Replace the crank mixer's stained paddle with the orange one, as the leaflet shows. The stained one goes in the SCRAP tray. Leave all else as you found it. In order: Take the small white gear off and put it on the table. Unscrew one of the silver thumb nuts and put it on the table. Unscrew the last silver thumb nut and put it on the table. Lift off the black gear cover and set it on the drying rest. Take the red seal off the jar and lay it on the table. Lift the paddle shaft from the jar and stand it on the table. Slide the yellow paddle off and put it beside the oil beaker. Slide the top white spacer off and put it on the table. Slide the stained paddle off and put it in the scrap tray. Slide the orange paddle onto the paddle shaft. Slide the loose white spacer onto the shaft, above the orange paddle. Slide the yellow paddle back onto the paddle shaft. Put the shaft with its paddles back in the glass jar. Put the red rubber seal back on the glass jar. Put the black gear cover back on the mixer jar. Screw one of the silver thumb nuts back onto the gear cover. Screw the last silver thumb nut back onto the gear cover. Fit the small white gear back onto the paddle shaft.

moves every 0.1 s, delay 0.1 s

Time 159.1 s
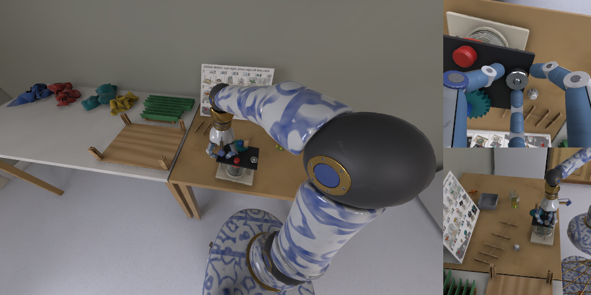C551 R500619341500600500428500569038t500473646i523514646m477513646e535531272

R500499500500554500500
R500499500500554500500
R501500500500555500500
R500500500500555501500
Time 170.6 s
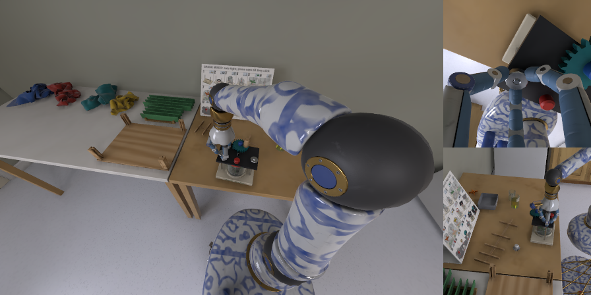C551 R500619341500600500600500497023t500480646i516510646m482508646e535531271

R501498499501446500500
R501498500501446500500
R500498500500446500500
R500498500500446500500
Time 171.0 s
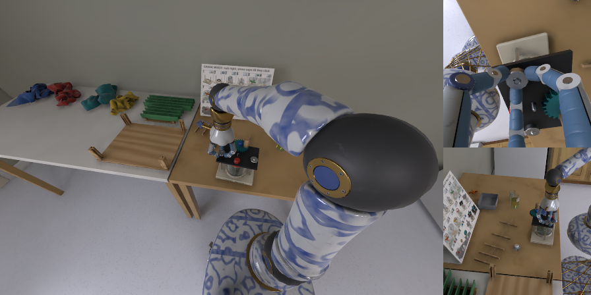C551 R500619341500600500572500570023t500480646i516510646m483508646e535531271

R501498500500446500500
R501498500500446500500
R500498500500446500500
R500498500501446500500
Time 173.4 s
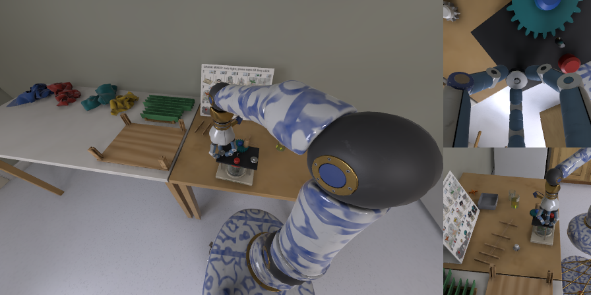C551 R500619340500600501525500403027t500478646i518511646m481509647e536531271

R500500500499545500500t500497499i503502500m498502499
R500500500500554500500t500497499
R500500500500555500500t500499500m498501500
R500500500500556500500t500499500i502501500
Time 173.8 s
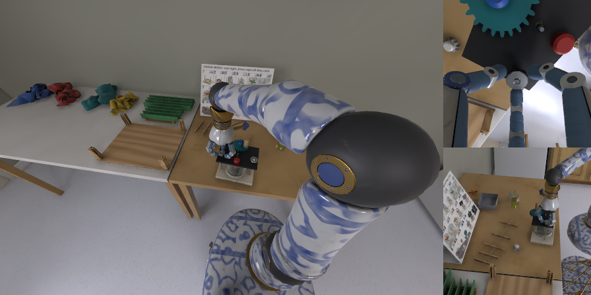C551 R500618341500600500462500408032t500475646i520512646m479511646e536531272

R500500500500556500500t500499501i502501500m498501501
R500500499500556501500m499502501
R500500500499556501500t500499501m499502501
R500500500499556500500t500499500i501500500
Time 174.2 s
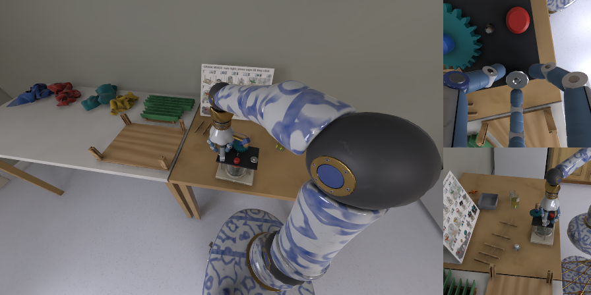C551 R501619340500600500406500466036t500474646i522513646m477513646e536531271

R500500500499555500500
R501499500500555500500
R500499500500556500500
R499500500500556500500
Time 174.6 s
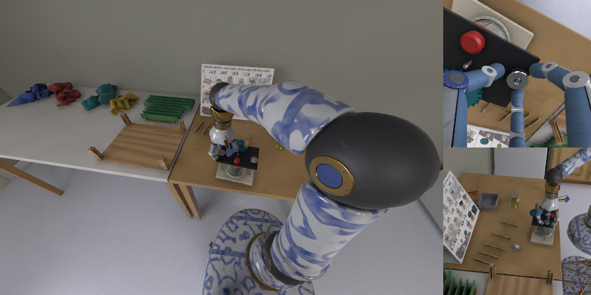C551 R501619341500600500411500546037t500473646i523513646m477513647e535531271

R500500500500556500500
R501500500500556500500
R500500500500555501500
R500500500500555501500
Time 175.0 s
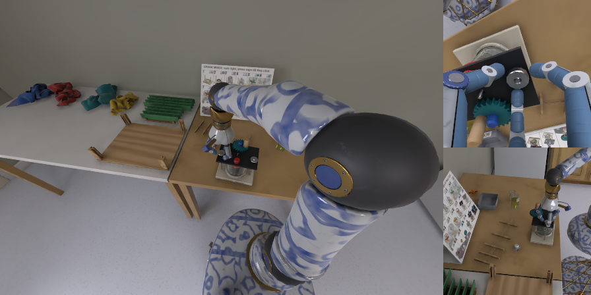C551 R500619340501600500474500597037t500473646i523513646m477513647e535531271

R500499500499556500500
R500499500499556500500
R500500500500556500500
R501500500500556500500
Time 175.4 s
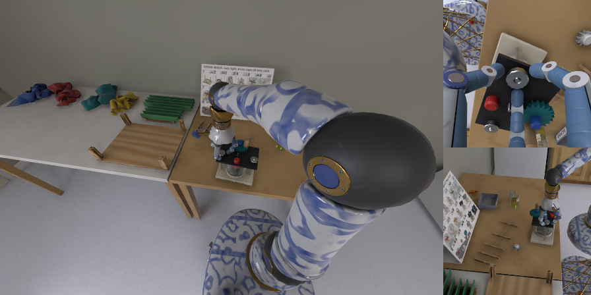C551 R500618340500600500545500589037t500473646i523513646m477513647e535531271

R500500500500555500500
R500500500500555500500
R500500500500556500500
R500499500500556500500
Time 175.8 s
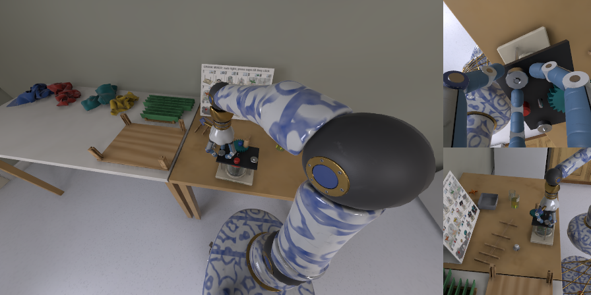C551 R500619341500600500599500517037t500473646i523513646m477513647e535531271

R500499500500552500500
R501500500500533500500
hold
hold
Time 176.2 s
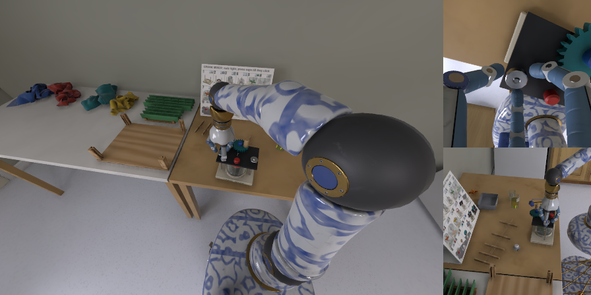C551 R501619341500600500591500458037t500473646i523513646m477513647e534531271

Rt500502500i498499500m503498500
R500499500500500500500t500504500i496498500m504497500
Rt500504500m505497500
Rt500504500i496498500m505497500
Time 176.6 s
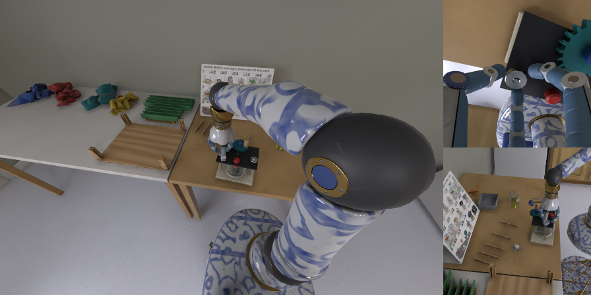C551 R501618341500600500591500458030t500476646i520512646m480511647e534531271

Rt500504500i496498500
R500500500t500504500m500500499
Rt500503499i497498499m505497498
Rt500508496i491494495m513492493
Rt500511495i487492493m517490492
R500500500
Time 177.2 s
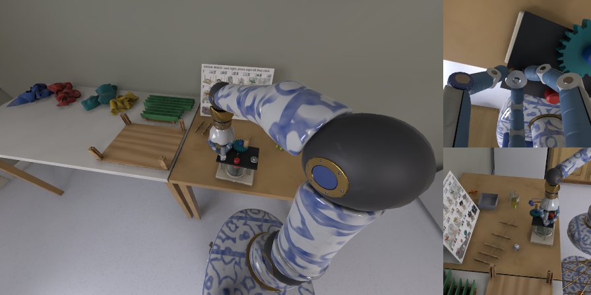C551 R500619340500600500591500458023t500479646i516510646m483510646e534531271

Ri488494494
Rm515491492
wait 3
R500500500500478500500
R500500500500456500500
R500499500500447500500t500511495i488492493
R500499500501446500500t500512494i486491492m518490490
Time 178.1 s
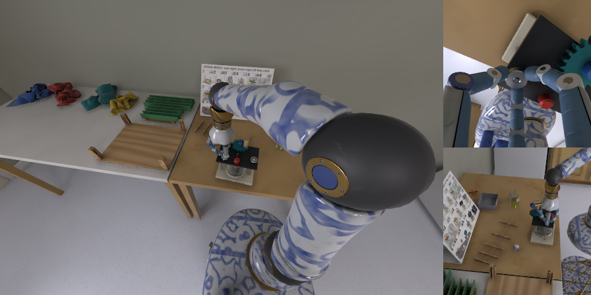C551 R500619340500600500600500498023t500480646i516510646m483510646e535531271

R500500500501446500500t500514494i484490491m520489489
R500500500500446500500t500514493i483490490m520488488
R500499500500446500500
R500499500500446500500
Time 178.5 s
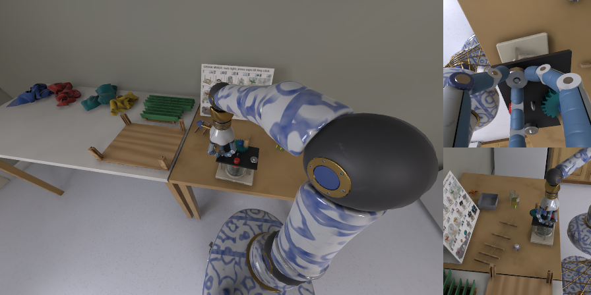C551 R501619341500600500571500571023t500480646i516510645m483510646e535531271

R500499499500446500500
R500499500500446500500
R500499499500446500500
R500499499500446500500
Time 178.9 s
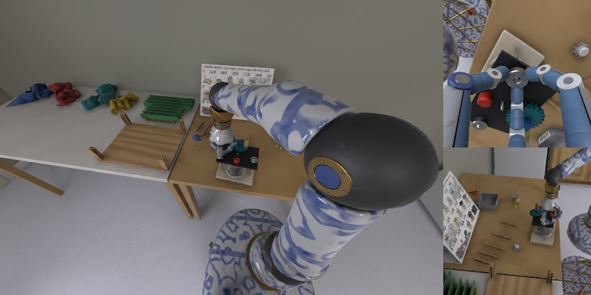C551 R500619341500600500498500600023t500480646i516510645m483510646e535531271

R501499499500447500500
R501499499500446500500
R501499499500446500500
R501499499500446500500
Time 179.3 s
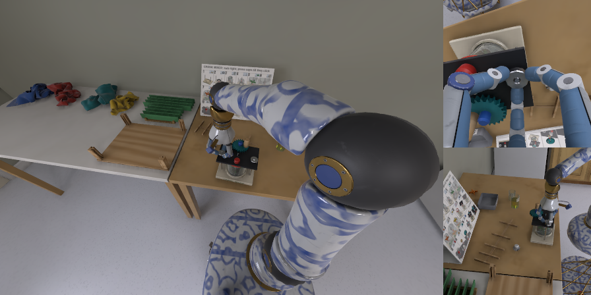C551 R500618341500600500427500568023t500480645i516510645m483510646e535531271

R501499500500446500500
R501499500500446500500i484488490
R501499499501447500500
R501499499501447500500
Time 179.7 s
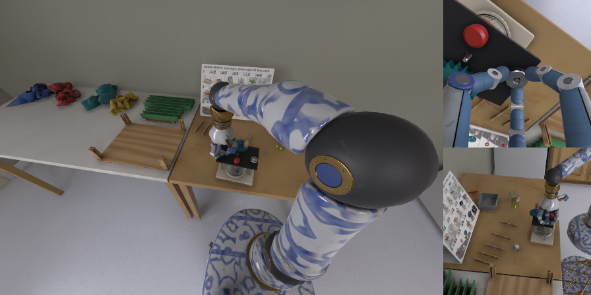C551 R500618341500600500400500495023t500480645i516510645m483510646e536531271

R501499500500446499500
R501499500500446499500
R501499500501446500500m521489488
R501499500501446500500
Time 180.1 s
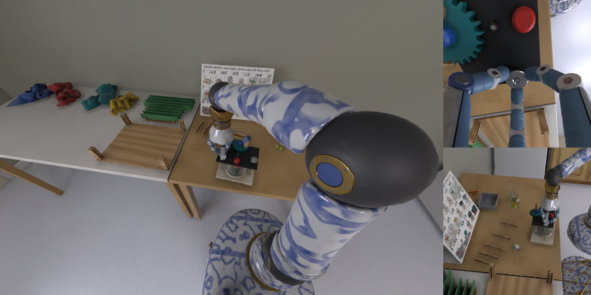C551 R500618341500600500434500425023t500480645i516510645m483510646e536531272

R501499500500446500500
R501499500500450500500
R501498500500469500500
R501497500500489500500
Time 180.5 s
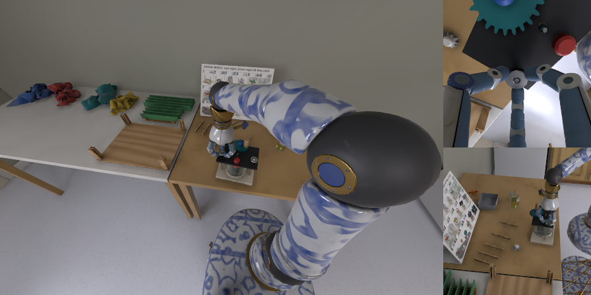C551 R500618340500600500501500400023t500480645i516510645m484511646e536531272

hold
Rt500512495i485491492m518489490
Rt500514493i483490490m520488488
hold
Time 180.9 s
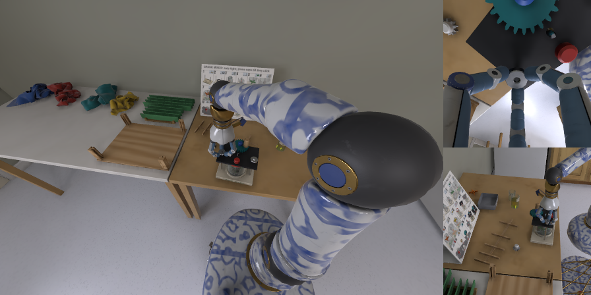C551 R500618340500600500505500400023t500480646i516510645m484510646e536531272

R500498500
R500494500
R500490500t500511495i486491493m517490491
R501487500t500509496i489492494m514491493
